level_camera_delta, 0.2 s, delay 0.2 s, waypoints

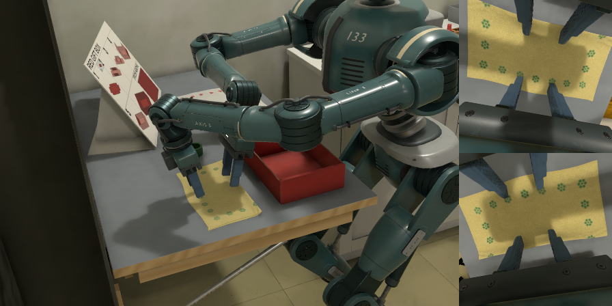R -43 672 1088, -20 98 -8, -35 0 94, 45. L -125 672 1054, 20 98 9, 35 1 -94, 45. Base. Camera 1488, -3 49 87, 100 7 0

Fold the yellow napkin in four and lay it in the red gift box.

R498518499 L499517498 B500500500
